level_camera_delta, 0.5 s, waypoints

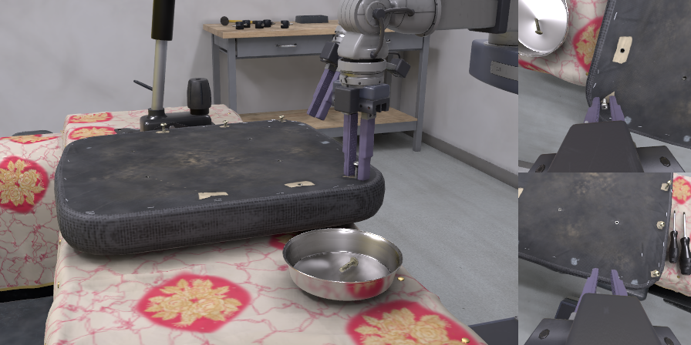R 114 266 1157, -42 88 -22, -47 0 88, 22. L 150 294 874, 0 100 0, -64 0 77, 18. Camera 378, 0 32 95, 100 1 0

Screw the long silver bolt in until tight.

R500500500 L500500500500370500500
